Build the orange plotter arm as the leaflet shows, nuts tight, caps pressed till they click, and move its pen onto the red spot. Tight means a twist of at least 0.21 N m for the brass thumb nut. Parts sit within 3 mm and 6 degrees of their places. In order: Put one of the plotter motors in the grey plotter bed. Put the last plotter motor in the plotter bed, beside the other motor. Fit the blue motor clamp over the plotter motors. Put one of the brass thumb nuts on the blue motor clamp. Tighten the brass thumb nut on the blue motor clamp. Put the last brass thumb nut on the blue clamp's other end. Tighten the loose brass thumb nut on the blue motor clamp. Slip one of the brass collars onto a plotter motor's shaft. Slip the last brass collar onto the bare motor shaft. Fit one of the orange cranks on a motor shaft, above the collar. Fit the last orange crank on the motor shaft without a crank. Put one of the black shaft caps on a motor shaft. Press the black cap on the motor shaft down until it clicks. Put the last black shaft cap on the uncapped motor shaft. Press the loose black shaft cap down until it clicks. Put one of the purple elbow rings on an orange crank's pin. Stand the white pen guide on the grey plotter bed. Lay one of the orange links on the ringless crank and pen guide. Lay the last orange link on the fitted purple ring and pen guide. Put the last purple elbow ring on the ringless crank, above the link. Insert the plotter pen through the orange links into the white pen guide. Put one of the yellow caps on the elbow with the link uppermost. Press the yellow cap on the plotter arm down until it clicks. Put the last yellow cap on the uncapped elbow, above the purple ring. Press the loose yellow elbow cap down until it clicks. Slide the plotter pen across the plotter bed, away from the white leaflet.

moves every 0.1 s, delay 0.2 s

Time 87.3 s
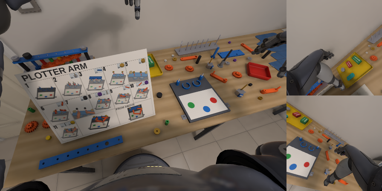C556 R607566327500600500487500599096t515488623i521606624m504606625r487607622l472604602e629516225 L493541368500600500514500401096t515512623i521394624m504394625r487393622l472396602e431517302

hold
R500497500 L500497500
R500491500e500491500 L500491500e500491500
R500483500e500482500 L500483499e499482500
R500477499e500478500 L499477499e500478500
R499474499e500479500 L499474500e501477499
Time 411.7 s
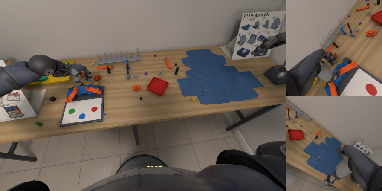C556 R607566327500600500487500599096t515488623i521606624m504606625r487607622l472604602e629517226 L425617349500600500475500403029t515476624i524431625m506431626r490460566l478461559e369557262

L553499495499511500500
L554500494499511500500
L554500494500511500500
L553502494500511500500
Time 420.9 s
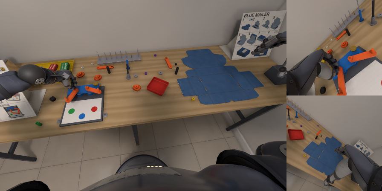C556 R607566327500600500487500599096t515488623i521606624m504606625r487607622l472604602e629517226 L404624348499600500501500400007t514466624i523443625m506446625r490457555l478458551e366558254

L500501501
hold
L499501500t502486496i499508497
L499501499
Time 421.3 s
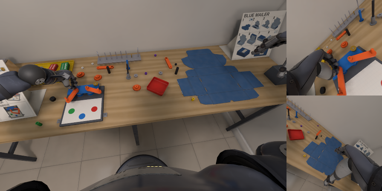C556 R607566327500600500487500599096t515488623i521606624m504606625r487607622l472604602e629517226 L404625348499600500501500400007t513466624i523443625m506445625r490457555l478458551e366558255

L500501499
L501502500
hold
hold
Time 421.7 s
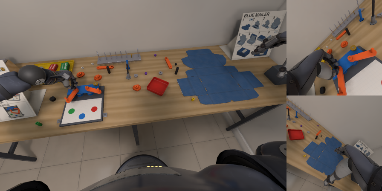C556 R607566327500600500487500599096t515488623i521606624m504606625r487607622l472604602e629517226 L404625347499600500501500400007t514466625i524443625m506445625r490457555l478458551e366558254

hold
Lt500493498i499504499m500503499
Lt501500500i500501500m500501500
Lt500502500i500498500m500498500
Lt500502500i500497500m500497500
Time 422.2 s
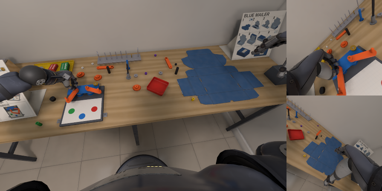C556 R607566327500600500487500599096t515488623i521606624m504606625r487607622l472604602e629517226 L404625348499600500501500400007t514466625i524443625m506445625r490457555l478458551e366558255

Lt500503500i500496500m500496500
Lt500507500i500492500m500489500r500501502l500501501
Lt501506500i500493500m500489500r500504504l501503503
Lt501503500m500493500r500501505l501502505
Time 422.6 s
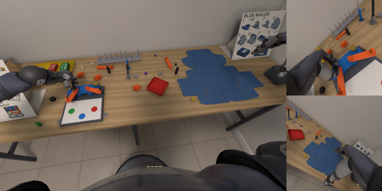C556 R607566327500600500487500599096t515488623i521606624m504606625r487607622l472604602e629517226 L404626348499600500501500400014t514470625i524439625m506442625r490457556l478458551e366558255

Li499498500r500501503
Lr500499505l500500502
L500499500l500500503
L500497500
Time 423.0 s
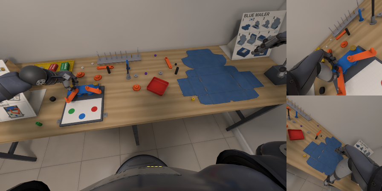C556 R607566327500600500487500599096t515488623i521606624m504606625r487607622l472604602e629517226 L404626348499600500501500400026t515474625i524433625m506433625r490459561l479461555e366558255

L500493500r500500502l500500503
L500489501
L500487505r500501501
L501488510r500501501
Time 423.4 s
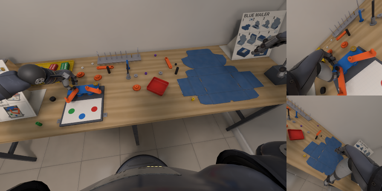C556 R607566327500600500487500599096t515488623i521606624m504606625r487607622l472604602e629517226 L404623348499600500501500400026t515474625i523433625m506433625r490459565l478461559e366558254

L502492513
L502496512
L500498507
hold
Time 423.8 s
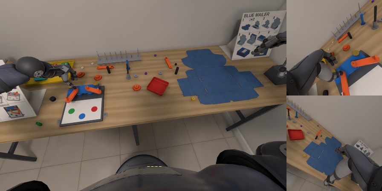C556 R607566327500600500487500599096t515488623i521606624m504606625r487607622l472604602e629517226 L404619352499600500501500400026t515474625i523433625m506433625r490460566l478461559e367557257

hold
L500500500
hold
hold
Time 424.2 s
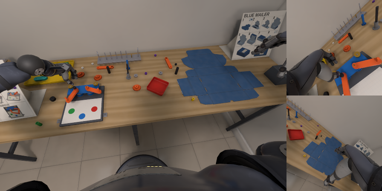C556 R607566327500600500487500599096t515488623i521606624m504606625r487607622l472604602e629517226 L405619353499600500501500400026t515474625i523433625m506433625r490460566l478461559e367557259

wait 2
L500502500
L499505500500500499500
L499508500
L499509500
L500508500
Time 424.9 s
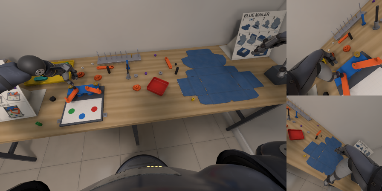C556 R607566327500600500487500599096t515488623i521606624m504606625r487607622l472604602e629517226 L404620353500600500501500400026t515474625i523433625m506433625r490460566l478461559e367557259

L500506500
L500506500
L500509500t500499499
L499511500
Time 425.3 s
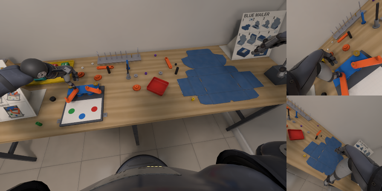C556 R607566327500600500487500599096t515488623i521606624m504606625r487607622l472604602e629517226 L404623354500600500501500400026t515474625i523433625m506433625r490460566l478461559e368558259

L499513500
L499513500
L498514499t502499501
hold
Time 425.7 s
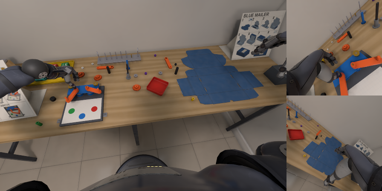C556 R607566327500600500487500599096t515488623i521606624m504606625r487607622l472604602e629517226 L404623354500600500501500400026t514474624i523433625m506433625r490460566l478461559e367559260

hold
L499512500
L499509500
L499504500t503500501
L498499500
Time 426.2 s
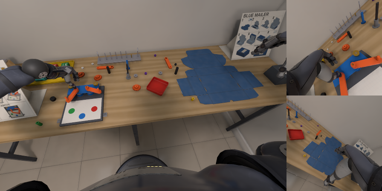C556 R607566328500600500487500599096t515488623i521606624m504606625r487607622l472604602e629518226 L404623354500600500501500400025t514473624i523433625m506433625r490460566l478461559e367559260

L499493499
L500489499
L501489499t499500500
L501492500
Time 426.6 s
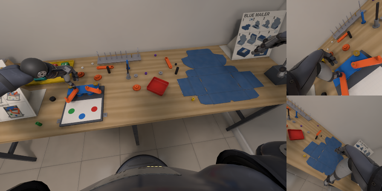C556 R607566327500600500487500599096t515488623i521606624m504606625r487607622l472604602e629517225 L405622353500600499501499400026t517474625i523433625m506433625r490460566l478461559e368558259

hold
hold
L500500500
hold
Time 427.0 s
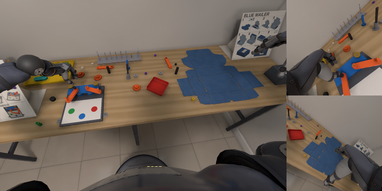C556 R607566327500600500487500599096t515488623i521606624m504606625r487607622l472604602e629517226 L405619353500600500501500400025t516473625i523433625m506433625r490460566l478461559e367557259

hold
hold
L506497498t499502500i500498500m500498500
L515494496
L530491493e503496508
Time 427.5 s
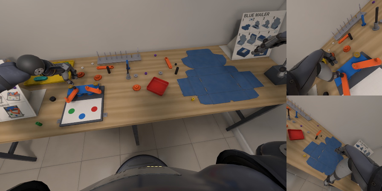C556 R607566327500600500487500599096t515488623i521606624m504606625r487607622l472604602e629517226 L405618353500600500501500400025t516473625i523433625m506433625r490460566l478461559e367557258

L545491489e506497514
L554491486e510500520
L557493485
L550496488
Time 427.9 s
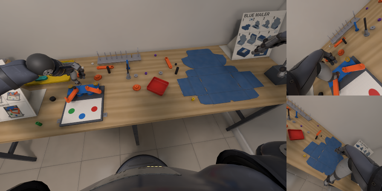C556 R607566327500600500487500599096t515488623i521606624m504606625r487607622l472604602e629517226 L421615349500600500501500400029t515475625i523431625m506431625r490460566l478461559e369556262

L539499490
L523502494
L509503497
L503502499
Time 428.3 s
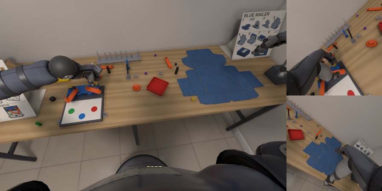C556 R607566327500600500487500599096t515488623i521606624m504606625r487607622l472604602e629517225 L440613344500600500501500400029t515475625i523431625m506431625r490460566l478461559e374557271

hold
hold
hold
L499500500 B500500498
B500500492
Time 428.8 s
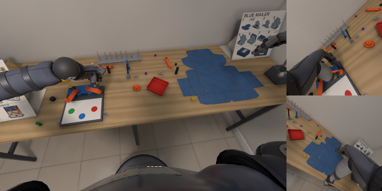C556 R607566327500600500487500599096t515488623i521606624m504606625r487607622l472604602e629517226 L442614344500600500501500400029t515475625i523431625m506431625r490460566l478461559e375558273

B500500484
B500500475
R501500499 L502500500 B500500467
B500500460
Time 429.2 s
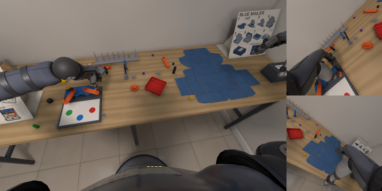C556 R607566327500600500487500599096t515488623i521606624m504606625r487607622l472604602e629517227 L442614344500600500501500400029t515475625i523431625m506431625r490460566l478461559e375558272

R501500499 B500500453
B500500447
B500500441
L501499500 B500500436
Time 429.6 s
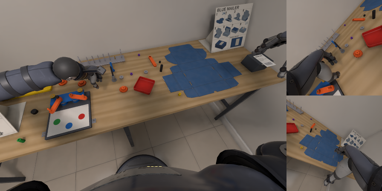C556 R607566327500600500487500599096t515488623i521606624m504606625r487607622l472604602e629517225 L442614344500600500501500400029t515475625i523431625m506431625r490460566l478461559e375558273

R501500499 B500500431
B500500427
L500500500 B500500423
B500500421
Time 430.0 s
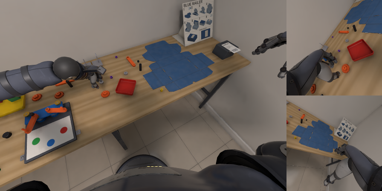C556 R607566327500600500487500599096t515488623i521606624m504606625r487607622l472604602e629517229 L442614344500600500501500400029t515475625i523431625m506431625r490460566l478461559e374558269

B500500420
B500500420
B500500420
B500500421
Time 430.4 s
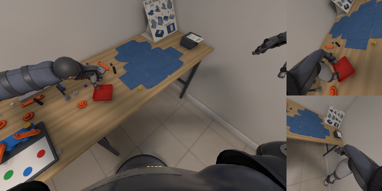C556 R607566327500600500487500599096t515488623i521606624m504606625r487607622l472604602e629517229 L442614344500600500501500400029t515475625i523431625m506431625r490460566l478461559e374558269

B500500422
B500500425
B500500429
B500500434
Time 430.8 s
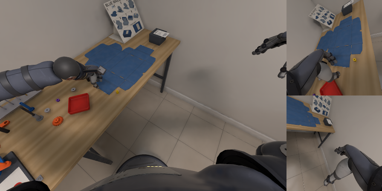C556 R607566327500600500487500599096t515488623i521606624m504606625r487607622l472604602e629517229 L442614344500600500501500400029t515475625i523431625m506431625r490460566l478461559e374558269

B500500439
B500500445
B500500451
R499500501 B500500458
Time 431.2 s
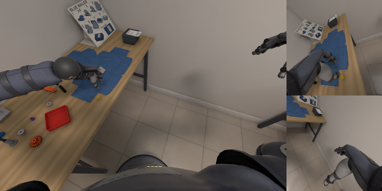C556 R607566327500600500487500599096t515488623i521606624m504606625r487607622l472604602e629517228 L442614344500600500501500400029t515475625i523431625m506431625r490460566l478461559e374558271

L499500500 B500500466
B500500474
B500500481
L499500499 B500500489
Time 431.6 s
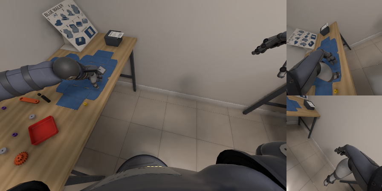C556 R607566327500600500487500599096t515488623i521606624m504606625r487607622l472604602e629517227 L442614344500600500501500400029t515475625i523431625m506431625r490460566l478461559e375558272

R499500501 L498500499 B502500497
B511500500
R499500501 B524500501
B537500501
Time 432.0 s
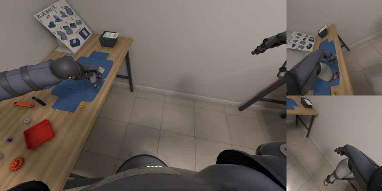C556 R607566328500600500487500599096t515488623i521606624m504606625r487607622l472604602e629518226 L441614344500600500501500400029t515475625i523431625m506431625r490460566l478461559e375558273

L500503505 B548500501
B555500500
B559500500
B559500501
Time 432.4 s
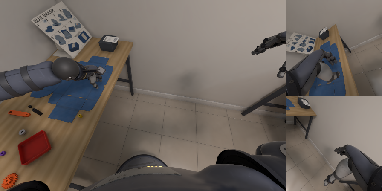C556 R607566327500600500487500599096t515488623i521606624m504606625r487607622l472604602e629517223 L442614344500600500501500400029t515475625i523431625m506431625r490460566l478461559e375558270

B555500501
B547500500
R500499498 B537500500
B525500500
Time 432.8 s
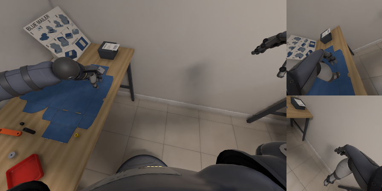C556 R607566327500600500487500599096t515488623i521606624m504606625r487607622l472604602e630517222 L442614344500600500501500400029t515475625i523431625m506431625r490460566l478461559e376558269

B511500500
B502500506
B499500516
B499500529
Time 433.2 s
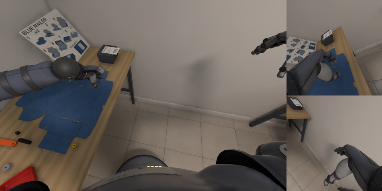C556 R607566327500600500487500599096t515488623i521606624m504606625r487607622l472604602e629517224 L442614344500600500501500400029t515475625i523431625m506431625r490460566l478461559e375558272

R498500502 L498501501 B499500541
R497500503 B500500552
R498500501 B500500560
L499500499 B500500566
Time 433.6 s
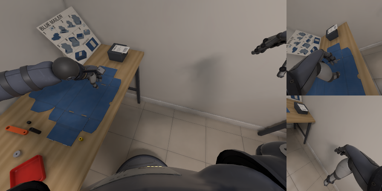C556 R607566327500600500487500599096t515488623i521606624m504606625r487607622l472604602e629517223 L441614344500600500501500400029t515475625i523431625m506431625r490460566l478461559e376558275

B500500571
L499500499500499500500 B500500574
R499500501 B500500574
B500500572
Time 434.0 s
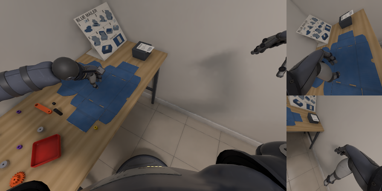C556 R607566328500600500487500599096t515488623i521606624m504606625r487607622l472604602e629517226 L441614344500600500501500400029t515475625i523431625m506431625r490460566l478461559e375558273

B500500569
B500500563
B500500555
R501500499 L501499500 B500500546
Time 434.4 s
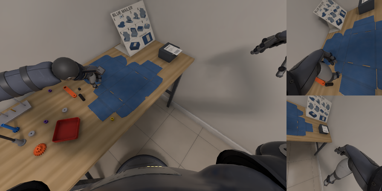C556 R607566328500600500487500599096t515488623i521606624m504606625r487607622l472604602e629517223 L441614344500600500502500400029t515475625i523431625m506431625r490460566l478461559e376558276

B500500536
R501500499 B500500524
L501500500 B500500511
R502500499 L502500501500501500500
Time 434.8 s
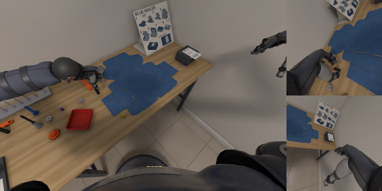C556 R607566328500600500487500599096t515488623i521606624m504606625r487607622l472604602e629517226 L441614344500600500502500400029t515475625i523431625m506431625r490460566l478461559e375558273

hold
hold
hold
hold
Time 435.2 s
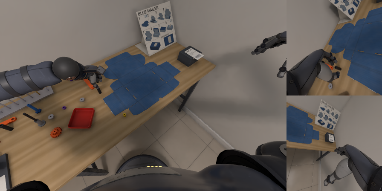C556 R607566327500600500487500599096t515488623i521606624m504606625r487607622l472604602e629517226 L442614344500600500501500400029t515475625i523431625m506431625r490460566l478461559e375558273

L498500504
L495501509
L490507519
L485514528
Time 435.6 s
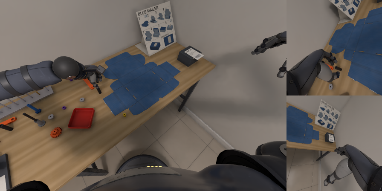C556 R607566327500600500487500599096t515488623i521606624m504606625r487607622l472604602e629517226 L441614345500600500501500400029t515475625i523431625m506431625r490460566l478461559e375558273

L481520534
L479523538
L479524539501499500500
L480523537
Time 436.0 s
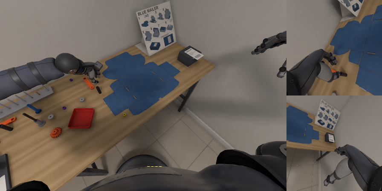C556 R607566327500600500487500599096t515488623i521606624m504606625r487607622l472604602e629517226 L434621358500600499501499400029t515475625i523431625m506431625r490460566l478461559e377560276

L483522530
L488519523
L493512513
L497507504
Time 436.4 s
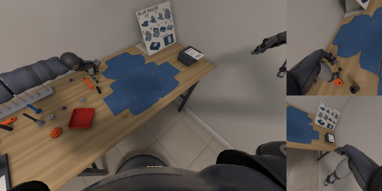C556 R607566327500600500487500599096t515488623i521606624m504606625r487607622l472604602e629517225 L426631373500600500501500400029t515475625i523431625m506431625r490460566l478461559e383564281

L499503501
hold
hold
hold
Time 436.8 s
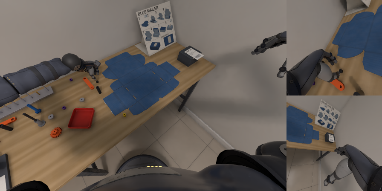C556 R607566327500600500487500599096t515488623i521606624m504606625r487607622l472604602e629517226 L425634376500600500501500400029t515475625i523431625m506431625r490460566l478461559e385566283

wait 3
L499500499
hold
L499500499
hold
hold
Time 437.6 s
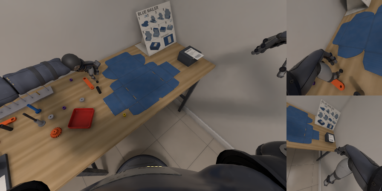C556 R607566327500600500487500599096t515488623i521606624m504606625r487607622l472604602e629517226 L425634375500600500501500400029t515475625i523431625m506431625r490460566l478461559e385566283

L500504499
L499509499
L498515498499500501500
L498520498
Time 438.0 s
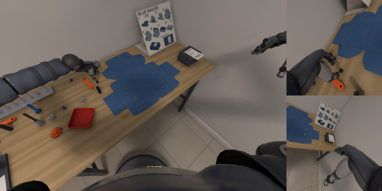C556 R607566327500600500487500599096t515488623i521606624m504606625r487607622l472604602e629517226 L424634375500600500501500400029t515475625i523431625m506431625r490460566l478461559e385567283

L499521499
L500517500
L500511500
L500505500
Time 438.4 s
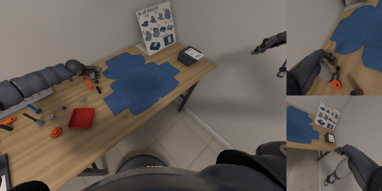C556 R607566327500600500487500599096t515488623i521606624m504606625r487607622l472604602e629517226 L424642375499600499501499400029t515475625i523431625m506431625r490460566l478461559e386570283

L500503500
Lt500500499
hold
Lt501500499
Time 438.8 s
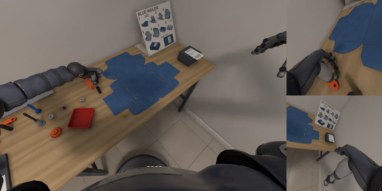C556 R607566327500600500487500599096t515488623i521606624m504606625r487607622l472604602e629518226 L424645375500600500501500400030t514476625i523431625m506431625r490460566l478461559e387571284

L499502499t501495500i500504500m500504500
L499501499t500496500m500505500
L499500499i500505500m500505500
Lt500497500i500505500m500505500
Lt500497500i500505500m500505500
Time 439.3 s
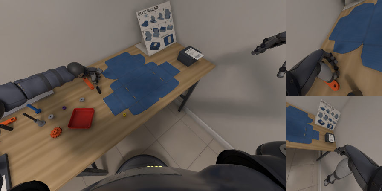C556 R607566327500600500487500599096t515488623i521606624m504606625r487607622l472604602e629517226 L424645375500600500501500400026t515474624i524432626m506433625r490460566l478461559e387571283

Lt500497500i500505500m500505500
Lt500497500i500506500m500505500
Lt500497500i500506500m500505500
Lt500497501i500506500m500505500
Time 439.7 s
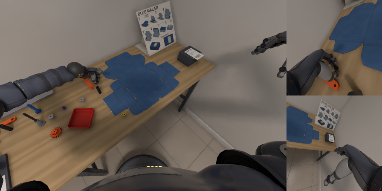C556 R607566327500600500487500599096t515488623i521606624m504606625r487607622l472604602e629517226 L424645375500600500501500400016t515470624i524438626m506439625r490460566l478461559e387571283

Lt500501500i500507499m500501499
L500500500t500497499i500503499m500502499
L500498500t501491497i499503498m499504498r500500499l501500499
L500493500t502485496i498504498m499506498r500500497l501500497
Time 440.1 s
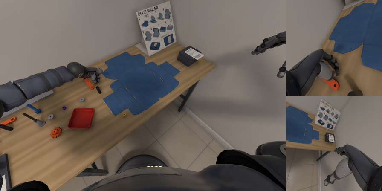C556 R607566327500600500487500599096t515488623i521606624m504606625r487607622l472604602e629517226 L424645375499600500501500400010t515469625i524444626m507444626r490460566l478461559e387571283

L500485500t501488497i499504498m500505498
L500470500t501490497i499505498m500505498r500500497
L500458500r500500497l500500498
L500451500t501490497i498506498l500500498
